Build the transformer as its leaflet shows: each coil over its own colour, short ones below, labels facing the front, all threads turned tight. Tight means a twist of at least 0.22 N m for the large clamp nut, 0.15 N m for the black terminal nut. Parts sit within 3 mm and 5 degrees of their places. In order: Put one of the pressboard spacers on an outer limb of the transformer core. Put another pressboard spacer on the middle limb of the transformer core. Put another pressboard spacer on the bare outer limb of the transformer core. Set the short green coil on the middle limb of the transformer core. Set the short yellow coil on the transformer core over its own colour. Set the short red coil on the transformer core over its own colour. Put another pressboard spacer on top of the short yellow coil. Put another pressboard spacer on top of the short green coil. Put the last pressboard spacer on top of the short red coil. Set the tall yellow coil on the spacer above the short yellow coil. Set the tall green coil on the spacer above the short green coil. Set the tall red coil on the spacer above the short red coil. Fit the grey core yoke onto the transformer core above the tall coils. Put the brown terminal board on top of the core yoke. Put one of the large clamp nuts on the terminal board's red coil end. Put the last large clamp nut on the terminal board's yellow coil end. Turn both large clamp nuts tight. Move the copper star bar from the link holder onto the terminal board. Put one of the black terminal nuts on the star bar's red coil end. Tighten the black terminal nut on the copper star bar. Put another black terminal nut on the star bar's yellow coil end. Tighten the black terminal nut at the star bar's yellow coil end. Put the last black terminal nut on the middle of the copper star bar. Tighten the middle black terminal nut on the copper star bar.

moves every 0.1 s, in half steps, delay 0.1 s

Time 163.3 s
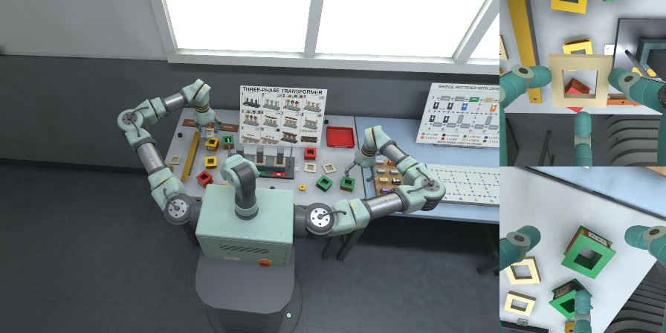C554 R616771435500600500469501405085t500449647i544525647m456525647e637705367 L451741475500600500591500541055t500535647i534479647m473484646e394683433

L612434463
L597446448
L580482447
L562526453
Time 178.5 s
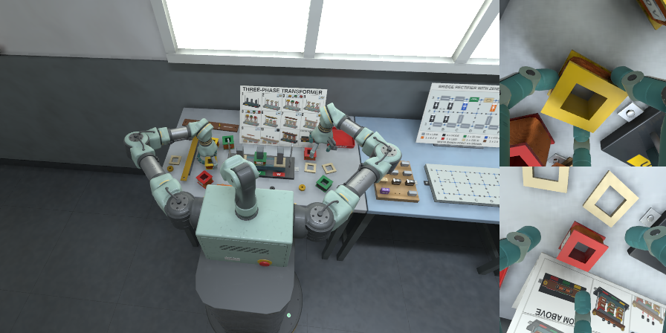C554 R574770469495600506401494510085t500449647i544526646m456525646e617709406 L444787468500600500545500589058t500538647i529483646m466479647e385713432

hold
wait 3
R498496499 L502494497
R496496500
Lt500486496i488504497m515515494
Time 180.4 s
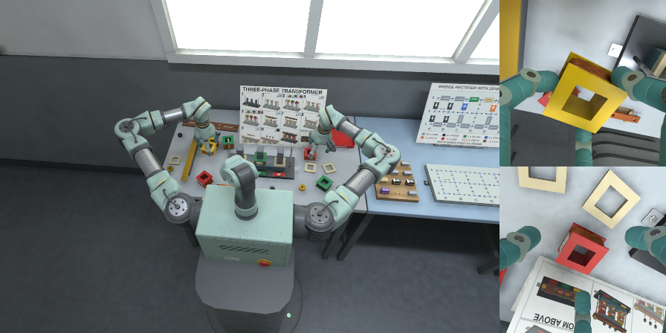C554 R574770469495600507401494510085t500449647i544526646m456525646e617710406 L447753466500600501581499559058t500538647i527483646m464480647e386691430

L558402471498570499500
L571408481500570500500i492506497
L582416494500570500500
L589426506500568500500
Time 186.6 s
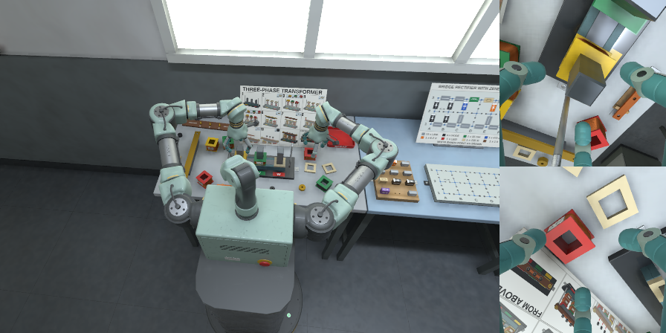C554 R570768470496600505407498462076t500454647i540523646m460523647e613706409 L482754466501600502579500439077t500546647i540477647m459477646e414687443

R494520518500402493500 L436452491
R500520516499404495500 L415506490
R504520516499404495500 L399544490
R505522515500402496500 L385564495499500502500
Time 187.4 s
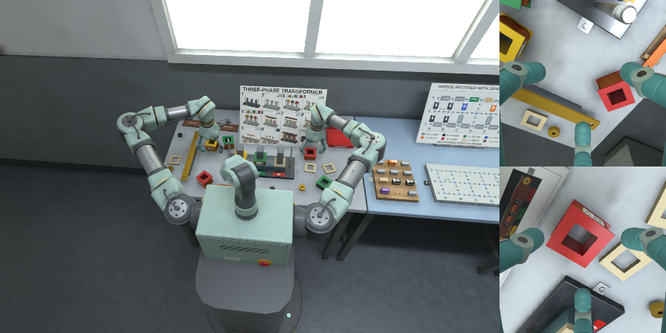C554 R570777477499600501506501400078t500452647i541524646m459524647e606705416 L449755466501600501580500439077t500546647i540477647m459477646e387688430

R503542502499452497500 L366528531
R501542498498472499500 L364522534
R499534497500488500500t500504500i496498500m504498500 L365520537
R499520497t500512500i490494500m510494500 L369524537
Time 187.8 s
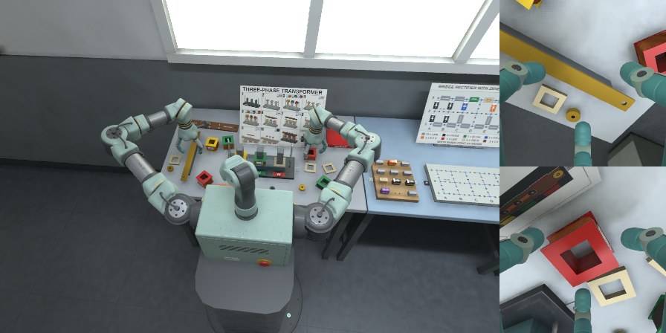C554 R570784478500600500540500408078t500452647i541524646m459524647e604708418 L423761471501600500580500440077t500546647i540477647m459477646e375693420

Rt500512500i490494500m510494500 L379532534
Rt500512500i490494500m510494500 L407538525
Rt500501499i496498500m501499499 L438538515
R504498498t500506498i496498499m507494498 L471524506
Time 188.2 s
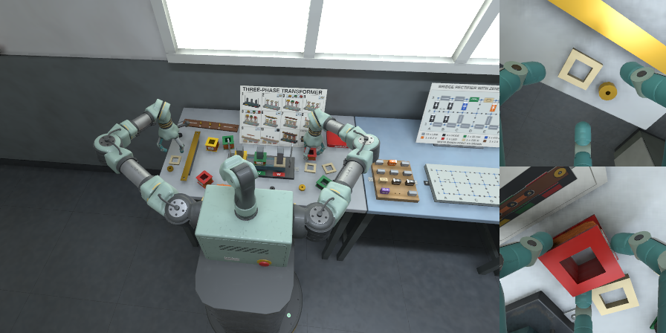C554 R570787478500600500541500409061t500461647i531518646m466521647e604710418 L400767478501600500580499440077t500546647i540477647m459477646e369697415

Rt500511496i490494496m514489495 L490510501
Rt500515496i486492495m518487494
hold
hold
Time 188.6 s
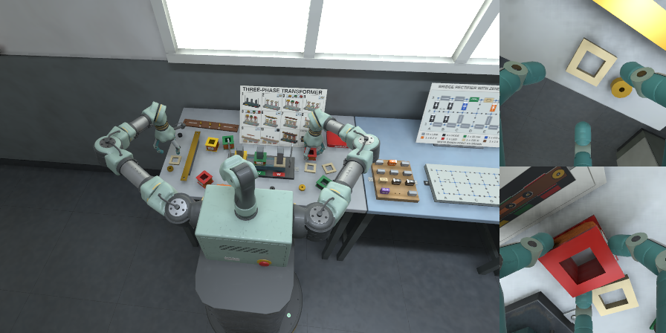C554 R570787478500600500541500409058t500462646i529517646m466521646e604710418 L397771479500600500580500440077t500546647i540477647m459477646e369699415

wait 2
L505494499
L506494497
Rm516486495
hold
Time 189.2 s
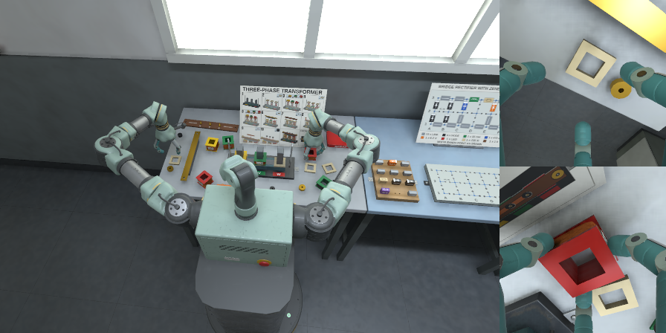C554 R570787478500600500541500409058t500462646i529517646m466521646e604710418 L397771479500600500580500440077t500546647i540477647m459477646e369699415

hold
R499480497
R495460497500504500500
R475434495500518500500
R451416492500532500500
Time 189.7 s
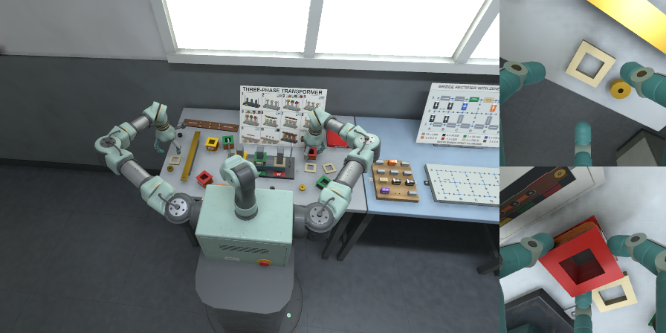C554 R570784478500600500540500408058t500462646i529517646m466520646e604708418 L397771479500600500580500440077t500546647i540477647m459477646e369699415

R428404493500544500500
R418400494498552499500
R411400497498556499500
R410402503500558500500
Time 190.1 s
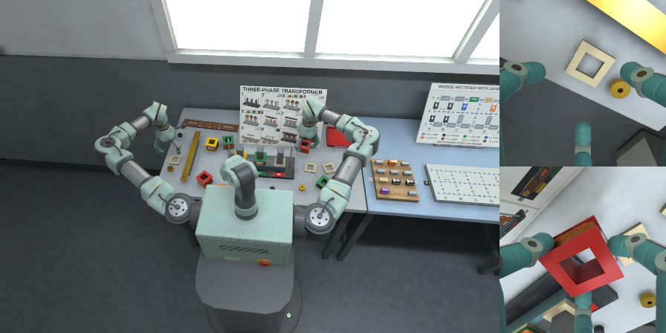C554 R559769478501600500516500401058t500462646i529517646m466520646e600700420 L397771479500600500580500440077t500546647i540477647m459477646e369699415

R411404506500560500500
R411408506500562500500i488494496m516485494
R415420499500566500500
R421438484500568500500
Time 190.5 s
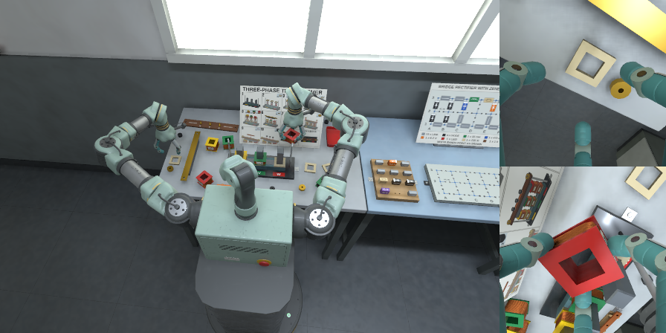C554 R542751479501600499477500403058t500462646i529517646m466520646e588690425 L397771479500600500580500440077t500546647i540477647m459477646e369699415

R434464459499574502500
R450486434501578503500
R476506419502580501500
R498516416502578501500
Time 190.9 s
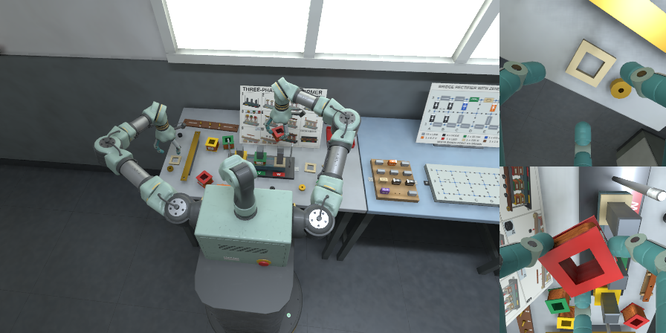C554 R528744473500600499436500423058t500462646i528517646m465520646e582687427 L397771479500600500580500440077t500546647i540477647m459477646e369699415

R514524432500564500500
R520524454500548500500
R514516476500526500500
hold
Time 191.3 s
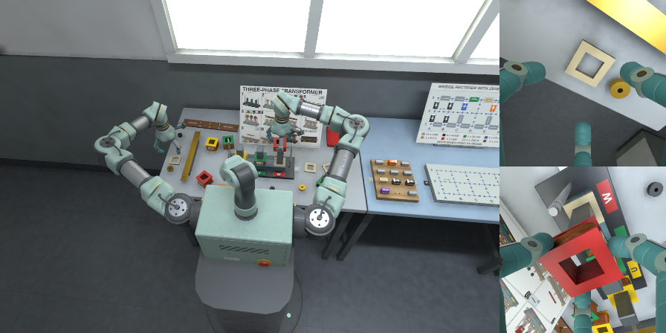C554 R529748460501600500410501457058t500462646i529517646m465520646e590693425 L397771479500600501580500440077t500546647i540477647m459477646e369699415

R502498497
hold
Ri490493496m516486494
hold
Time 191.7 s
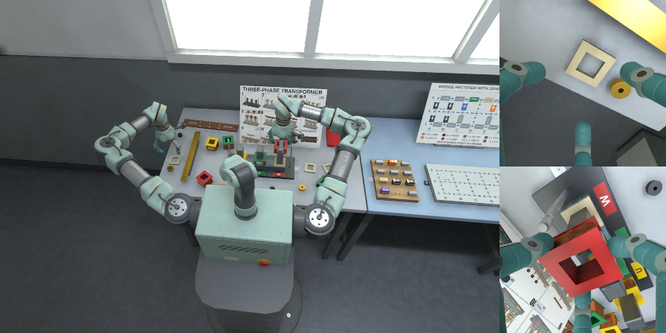C554 R530749460500600500408501461058t500461646i529517646m465520646e591693424 L397771479500600500580500440077t500546647i540477647m459477646e369699415

hold
hold
R504498498
hold
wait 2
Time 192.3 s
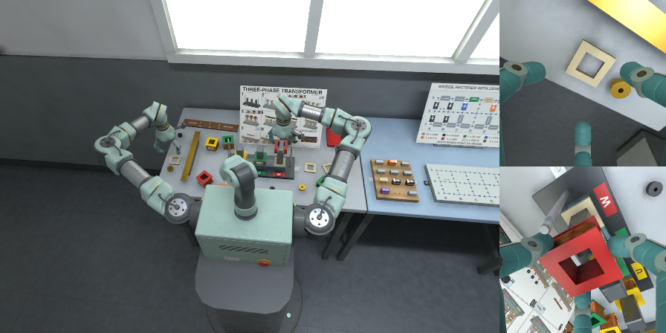C554 R530749460500600500408501461058t500461646i529517646m465520646e591694424 L397771479500600500580500440077t500546647i540477647m459477646e369699415

R500504496
R499514497500498500500i491494497
R499520497
R501522498
R502530497
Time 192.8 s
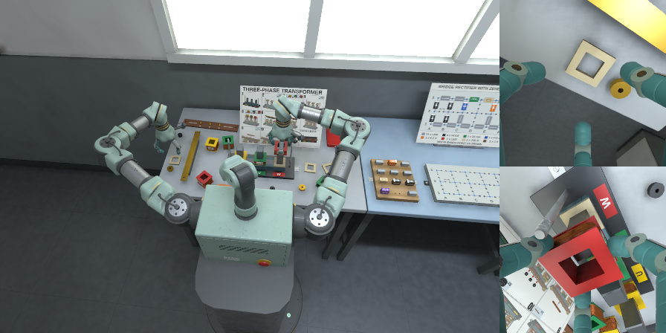C554 R530752459501600500408500460058t500461646i529517646m465520646e591695425 L397771479500600500580500440077t500546647i540477647m459477646e369699415

R502544497
R502558497
R502566497
R502564497
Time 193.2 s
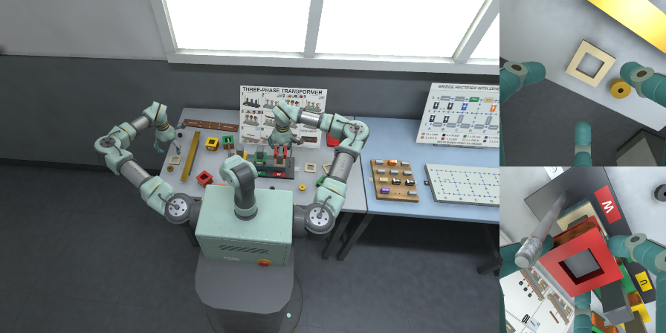C554 R530760459500600500408500460058t500461646i529517646m465520646e592701425 L397771479500600500580500440077t500546647i540477647m459477646e369699415

R502556497
R501542498
R501528498t499511497i494496498m513489496
R501514498t500504499i498499499m504496499
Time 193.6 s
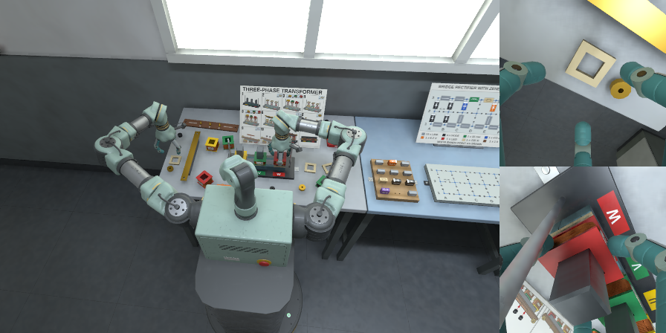C554 R530772459501600500408500460058t500461646i529517646m465520646e592708426 L397771479500600500580500440077t500546647i540477647m459477646e369699415

Rt500499500i501500500m499500500
Rt500498500i502501500m498501500
Rt500497500i503502500m497501500
Rt500496500i503502500m496502500
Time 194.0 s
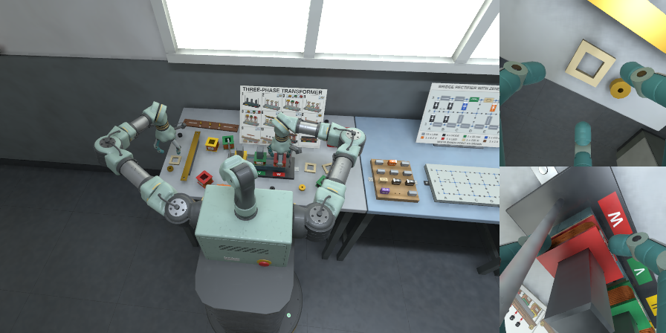C554 R530774460500600500408501460063t500459646i531518646m464521647e592710426 L397771479500600501580500440077t500546647i540477647m459477646e369699415

Rt500494500i508505500m495503500
Rt500497500i507504501m498501500
hold
hold
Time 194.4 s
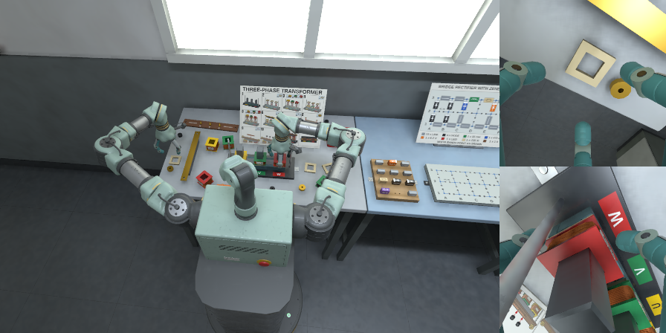C554 R530774460500600500408501460074t500454646i538522646m460523647e592710426 L397771479500600500580500440077t500546647i540477647m459477646e369699415

Ri502501500
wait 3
R502474497 L501526498e507506511
R502446497t500499500 L503556499
R501408498 L503582499499498502500
